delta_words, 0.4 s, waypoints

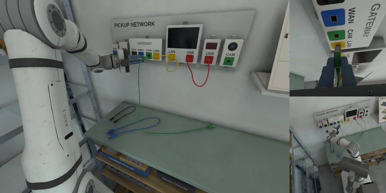R -23 162 688, 95 0 31, 1 -100 -3, 12. Base. Camera 549, -2 49 87, 100 4 0

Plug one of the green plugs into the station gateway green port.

R right 9 up 1 away 7 tipaway 0 close 11 B500500500
